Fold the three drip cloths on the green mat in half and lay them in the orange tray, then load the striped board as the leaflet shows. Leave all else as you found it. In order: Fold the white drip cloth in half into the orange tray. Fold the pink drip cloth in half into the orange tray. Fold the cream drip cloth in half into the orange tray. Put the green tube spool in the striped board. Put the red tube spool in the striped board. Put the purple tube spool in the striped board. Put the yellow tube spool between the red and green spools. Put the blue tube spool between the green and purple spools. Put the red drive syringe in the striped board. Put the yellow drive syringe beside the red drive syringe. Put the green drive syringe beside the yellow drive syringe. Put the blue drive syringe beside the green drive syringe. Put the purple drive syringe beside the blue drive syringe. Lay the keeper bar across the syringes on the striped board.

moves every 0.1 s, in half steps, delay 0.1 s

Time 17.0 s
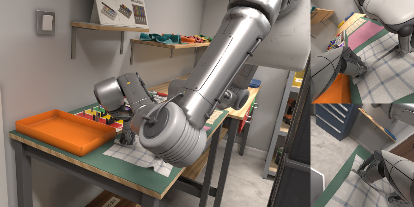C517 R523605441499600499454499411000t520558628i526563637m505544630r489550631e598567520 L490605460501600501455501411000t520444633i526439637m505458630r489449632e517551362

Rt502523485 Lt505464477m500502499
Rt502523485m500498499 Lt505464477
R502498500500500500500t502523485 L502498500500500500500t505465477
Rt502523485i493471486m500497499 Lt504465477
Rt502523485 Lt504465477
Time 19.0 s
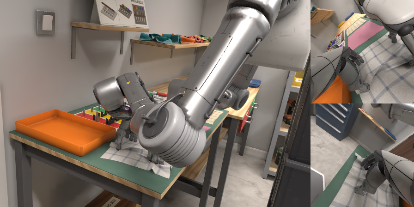C517 R523605441499600499454499411070t512507634i525594635m506594635r489594631e598567520 L490605460501600501455502411071t511493634i525406636m507406636r488406631e517551362

hold
hold
R504494502 L504494498
R504488502 L504490496498500500500
R504480502 L504484496
R502478500 L504480500
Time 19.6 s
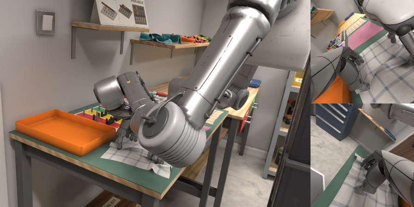C517 R523604441499600499454499411070t512508634i525594635m506594635r489594631e598567520 L490604459501600501455501411070t512492634i525406636m507406636r488406631e517551362

R502484500 L502484500
hold
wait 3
Lt500501500i499498500m500502499
Lt499505501i497493501m499518493r500511499
Lt498512500i494487500m499537476r499534486
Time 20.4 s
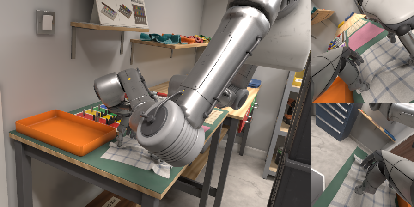C517 R523601441499600499454499411070t512508634i525594635m506594635r489594631e597566520 L490602459501600501455501411070t512492634i525405636m507408635r488406631e516550362

Lt497515499i493485498m500541460r500549460
Lt498513499m501527458r501536450
Lt499507499i497494499m501510474r502515458
Lm501503489r501502479
Lm500501494r500500492
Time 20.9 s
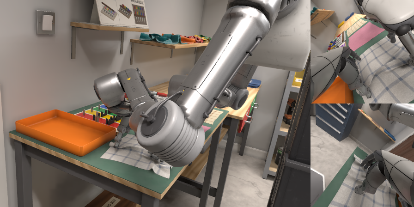C517 R523601441499600499454499411070t512508634i525594635m506594635r489594631e597566520 L490602459501600501455501411074t509510633i517387634m507453586r489456576e516550362

Lm500500495r500500497
Rt500499500i499502500m500498499
Rt499495501i497507501m499482493r500489498
Rt498488500i494513500m499463476r499469486
Rt497485499i493514499m500459460r500453462
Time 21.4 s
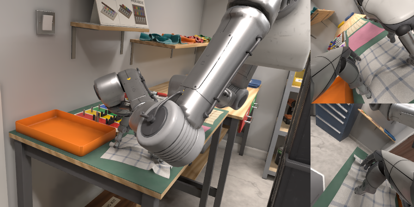C517 R523601441499600499454499411070t511504634i523599636m506582631r488587630e597566520 L490602459501600501455501411073t509510633i517389635m507453581r489456571e516550362

Rt498488498i494511498m501473458r501462448
Rt499493499r502483457
Rr501497478
Rm501500494r500500493
Rt500503501i500499500r500500498 Lt500498500i499501500
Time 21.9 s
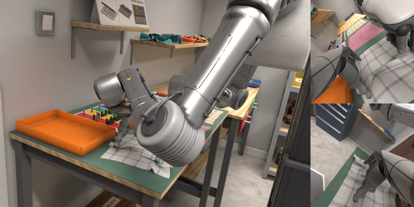C517 R523601441499600499454499411074t509489633i516613634m506547585r489543573e597566520 L490602459501600501455501411073t509510633i517389635m507453581r489456571e516550362

R504498502 L504498502t500494501i499504501
R504498504t500512503i500490503m500500497r500500498 L504498504t500498501i499500500
R505498507t500501500i500495501m500500499r500500499 L505496507t500497500i500500499
R507498509t500502500i500496501 L507496509500500502500t500492501i501504501m500500499
R507498511r500500501 L507496511t500501500i501499500
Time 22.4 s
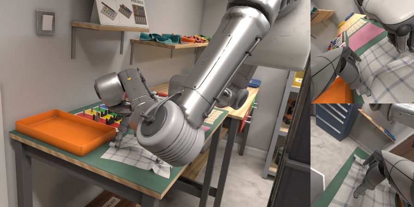C517 R523601442499600499454499411063t510496635i516604637m507547580r489543571e598566521 L490601460501600500455501411066t509505634i516393636m507453581r489456571e516550362

R507498511502500500500t500502499i500502498 L507496511t500500499i500501500
R509498513t501506499i500500498 L509496513t501498499i500504499
R509498513t501508499i500498498 L509498513t502492500i500509500m500500501
R510498515t501510500i500497498 L509498513t502490500i500510499
R510498515t501505500i500495499 L509498513t502489500i500510500
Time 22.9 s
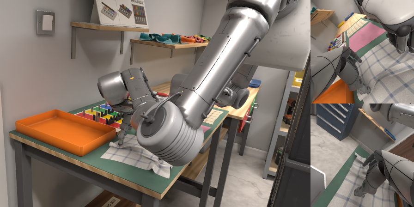C517 R525601445499600500454499411054t511503634i516599636m507547580r489543571e599566523 L492601463500600500455501411056t511499634i516401636m507453580r489456571e516551364

R510498515t501506500i500492500 L508496515t502489500i500510500
R508498515t501505500i500490500 L508496515500502502500t502489500i500505500
R508500515t501508500i500489500 L508498515t502489500i500506500
R508500515502500498500t501509500i500489500 L510498515t502490500i500507500
R508500515t502511500i500495500 L511500513t501494500i500505500
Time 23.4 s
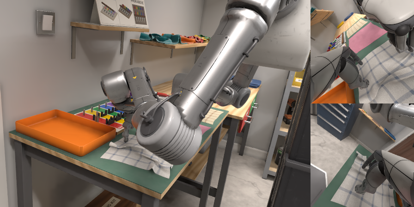C517 R527601448499600500454500411038t512513634i516586635m507547580r489543571e601566526 L493601466500600500454500411033t513482634i516413636m507453581r489456571e516552367

R508500515i500495500 L509500511t500500501i500505500
R509502513t500503500i501493499r500500499 L507502511t500500501i500505500
R509504513t499495500i500499500r500501500 L507504511t500499500m500500499
R507506511t500498500i500499500r500500501 L507506511t501484497i501516497m500500497r500500498
R507506511t500503500r500500501 L507506511t500499500i499501500m500499500r500501500
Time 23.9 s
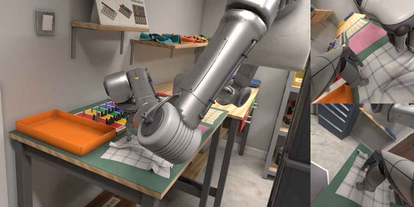C517 R528602452500600501454501411028t513519634i517579635m507547580r489544571e603566529 L495602469500600500454500411024t514478634i517421636m507453580r489456571e516553369

R507506509t501516498i501486497m500500499r500500499 L507506509t500502500m500500501r500500501
R505506507t500500501i500501500m499500500r500500499 L507506507i499493501r500500501
R505506507t500499501i500503501 L506506505
R506504505m500500501 L504504504
R504502502
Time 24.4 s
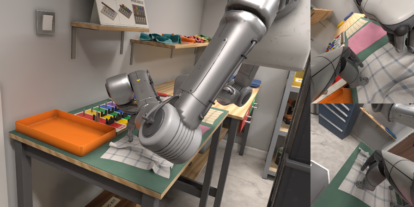C517 R529604454500600501454501411024t514523634i517578635m506547580r489544571e605565531 L496604471500600500454500411023t514477634i516422635m507453580r489457571e517554371

hold
hold
hold
R502500500496500502500 L502500500
R502502502491500505500 L502502500502498498500
R504504502 L502502500502498496500
